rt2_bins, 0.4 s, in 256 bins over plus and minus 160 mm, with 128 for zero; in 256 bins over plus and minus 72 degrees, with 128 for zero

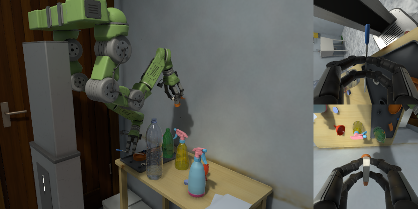R 523 -160 422, 42 0 -91, 8 100 3, 9, tips 19 -10 146, 18 15 146, -18 13 146, -18 -12 146. L 333 33 82, -63 -44 -64, 38 54 -75, 0, tips 18 7 130, 18 -6 130, -18 -6 130, -18 6 130. Base. Camera -505 -1035 681, 69 69 -22, 71 -71 -1

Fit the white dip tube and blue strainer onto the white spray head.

0 128 128 128 128 128 128 255 128 128 128 128 128 129 128 128 127 128 128 127 123 129 135 129 159 161 255 128 127 126 128 128 128 128 128 128 128 128 128 128 128 128
